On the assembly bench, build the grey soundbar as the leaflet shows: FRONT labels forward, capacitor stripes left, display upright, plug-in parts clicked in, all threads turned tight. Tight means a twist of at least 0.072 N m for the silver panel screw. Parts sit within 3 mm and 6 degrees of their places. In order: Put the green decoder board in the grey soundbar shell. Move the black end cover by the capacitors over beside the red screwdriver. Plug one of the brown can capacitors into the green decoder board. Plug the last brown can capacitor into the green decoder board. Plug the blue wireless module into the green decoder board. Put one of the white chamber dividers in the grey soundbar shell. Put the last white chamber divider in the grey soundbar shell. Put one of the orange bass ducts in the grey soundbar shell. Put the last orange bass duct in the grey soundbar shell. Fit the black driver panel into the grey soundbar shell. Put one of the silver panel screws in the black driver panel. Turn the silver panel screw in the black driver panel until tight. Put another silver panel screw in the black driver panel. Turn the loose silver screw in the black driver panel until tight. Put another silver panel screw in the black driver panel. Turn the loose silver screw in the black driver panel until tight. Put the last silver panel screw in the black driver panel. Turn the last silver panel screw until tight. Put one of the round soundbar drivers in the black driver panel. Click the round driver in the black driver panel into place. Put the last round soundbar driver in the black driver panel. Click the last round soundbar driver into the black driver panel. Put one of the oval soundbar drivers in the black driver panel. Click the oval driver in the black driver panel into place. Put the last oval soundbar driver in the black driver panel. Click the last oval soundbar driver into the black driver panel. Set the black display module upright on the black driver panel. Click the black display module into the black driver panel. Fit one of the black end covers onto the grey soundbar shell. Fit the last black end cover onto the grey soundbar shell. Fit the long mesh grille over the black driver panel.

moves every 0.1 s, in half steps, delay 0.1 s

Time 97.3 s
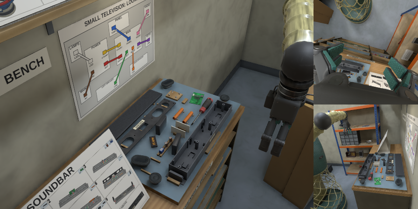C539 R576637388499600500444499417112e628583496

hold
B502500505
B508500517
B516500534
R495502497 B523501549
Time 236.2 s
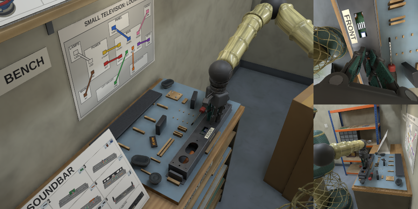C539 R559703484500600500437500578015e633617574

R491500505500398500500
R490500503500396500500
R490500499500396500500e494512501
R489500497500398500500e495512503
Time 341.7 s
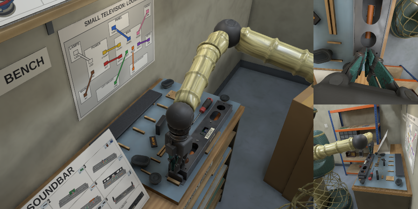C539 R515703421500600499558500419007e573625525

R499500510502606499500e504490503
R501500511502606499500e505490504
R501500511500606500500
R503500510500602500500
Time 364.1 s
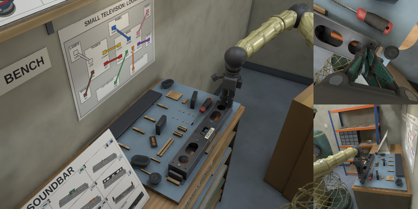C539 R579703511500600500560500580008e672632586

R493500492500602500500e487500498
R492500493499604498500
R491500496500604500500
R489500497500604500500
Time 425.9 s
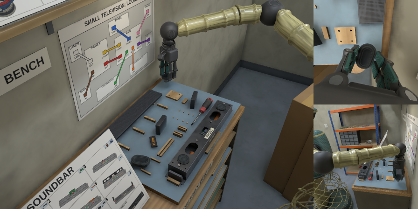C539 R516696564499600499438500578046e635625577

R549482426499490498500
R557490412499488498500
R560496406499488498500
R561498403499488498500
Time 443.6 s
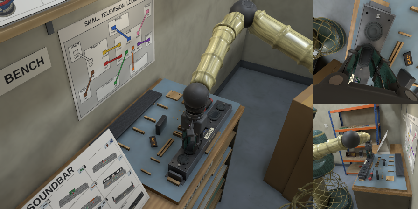C539 R531701444500600500417500555032e590614544

R502520499
R500526500
hold
hold
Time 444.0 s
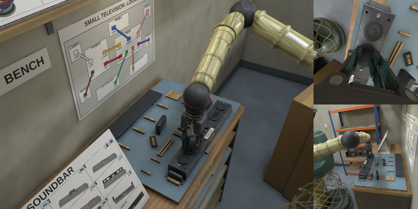C539 R531702444500600500417500555033e590614544

R502510499
R502498499500500500522
R502494499
hold
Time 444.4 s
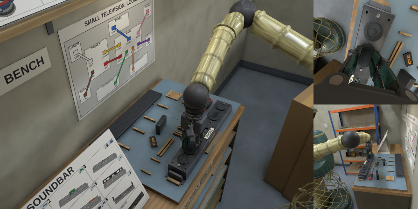C539 R531701444500600500417500555053e591613544

hold
hold
R499506498
R499510498
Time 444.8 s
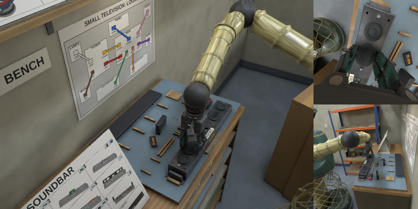C539 R531701444500600500417500555055e590613544

R500510500
hold
hold
R499500498500500500483
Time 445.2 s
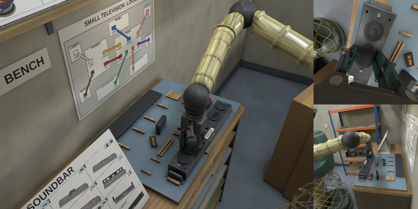C539 R531703444500600500417500555055e590614544

R499500498
hold
hold
hold
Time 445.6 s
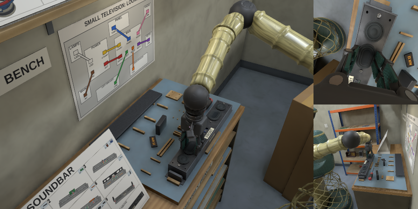C539 R531703443500600500417500555046e590614543

R500496500
R500492500
hold
hold
hold
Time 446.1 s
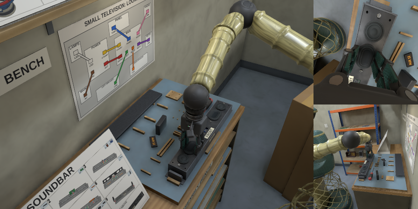C539 R531702444500600499417500555046e590614544

hold
R500498500
R500502500502500499510
R500502500502500499507
hold
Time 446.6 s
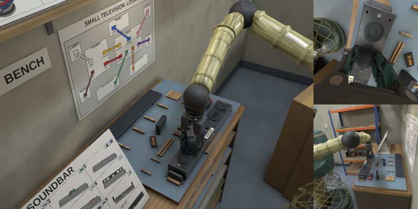C539 R531702444500600500417500555054e590614543

hold
R500498500
R500480500500502500500
R496460502500508500500
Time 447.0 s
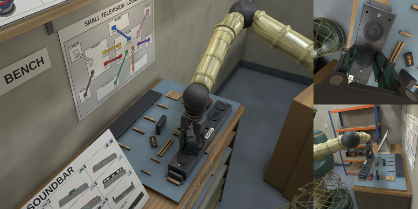C539 R531701444500600500417500556054e590613543

R488464507500526500500
R474482512500546500500e503494501
R462500518500566500500
R456508524500580500500
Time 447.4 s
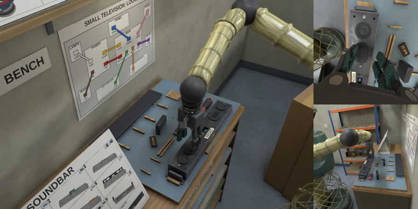C539 R526696446500600499439500579054e591610543

R454510525500588500500
R453510526500590500497
R451514527500590500500e493498490
R451516527501590502500e490502490
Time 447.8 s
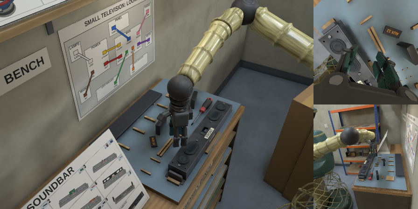C539 R514699453500600499510501600051e590609541

R453516526503590501500
R454516525502590499500
R454518525500590500500
R454520525501588502500
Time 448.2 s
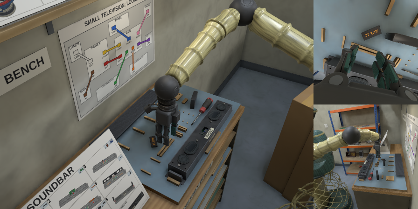C539 R505703458501600499564500577051e587608538

R456518524501582502500e487502484
R460516519501574502500e488502486
R468514517500562500500e489502488
R475510513500548500500e493500490
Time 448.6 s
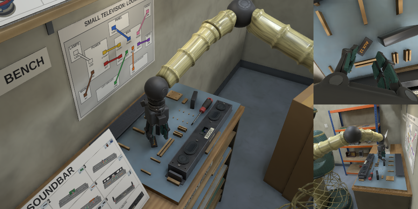C539 R496707463500600499596500528051e584609534

R486506508501532502500e494500494
R491504505501518502500
R496500502500508500500
hold
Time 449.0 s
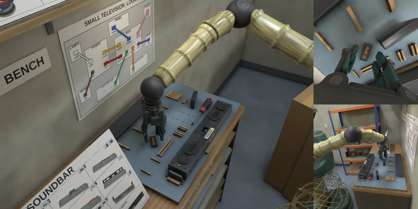C539 R494708464500600499599500516051e584609534

hold
R500500500501500502500
hold
hold
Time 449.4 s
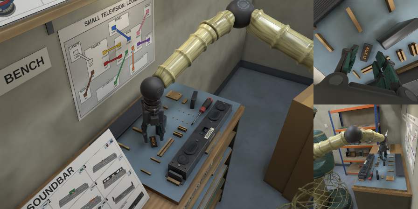C539 R494708464499600500599501515051e584609534

hold
R500516500500502500487
R501530502500502500486
R501534502
R500524500
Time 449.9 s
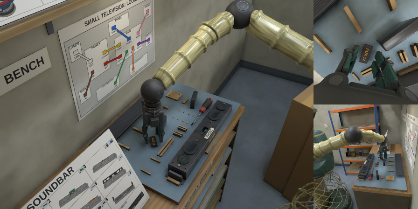C539 R494713465500600500599501515037e583611534

R501512497
hold
hold
R501500502500500500480
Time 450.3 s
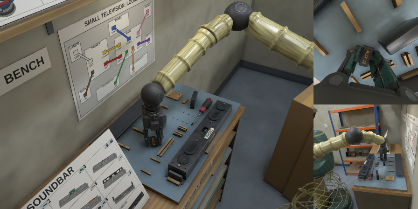C539 R494714464499600500599501515037e582612533

hold
hold
hold
hold
